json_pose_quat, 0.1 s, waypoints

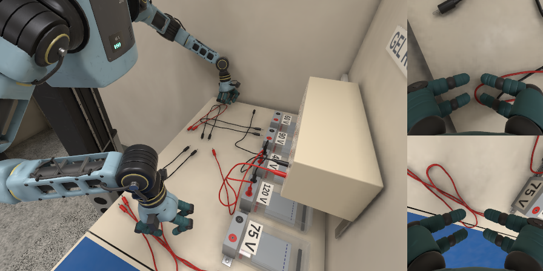R 279 -341 88, 14 0 -99, 99 6 14, 25, tips 19 -20 109, 19 20 109, -19 20 109, -19 -20 109. L 453 397 15, 21 -20 -96, -68 -73 1, 15, tips 19 15 109, 19 -15 109, -19 -15 109, -19 15 109. Base. Camera 386 -580 580, -6 78 -63, 100 7 -2
{"right": {"position": [0.279, -0.341, 0.088], "rotation": [0.053, 0.683, 0.727, 0.050], "gripper": 0.025, "thumb": [0.019, -0.020, 0.109], "index": [0.019, 0.020, 0.109], "middle": [-0.019, 0.020, 0.109], "ring": [-0.019, -0.020, 0.109]}, "left": {"position": [0.453, 0.397, 0.015], "rotation": [0.057, 0.920, -0.362, 0.136], "gripper": 0.015, "thumb": [0.019, 0.015, 0.109], "index": [0.019, -0.015, 0.109], "middle": [-0.019, -0.015, 0.109], "ring": [-0.019, 0.015, 0.109]}, "base": [0.000, 0.000, 0.000]}

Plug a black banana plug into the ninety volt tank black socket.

{"right": {"position": [0.279, -0.342, 0.087], "rotation": [0.051, 0.680, 0.730, 0.050]}, "left": {"position": [0.453, 0.397, 0.003], "rotation": [0.061, 0.918, -0.366, 0.141], "thumb": [0.019, 0.015, 0.108], "index": [0.019, -0.016, 0.109], "middle": [-0.019, -0.016, 0.109], "ring": [-0.019, 0.016, 0.109]}}
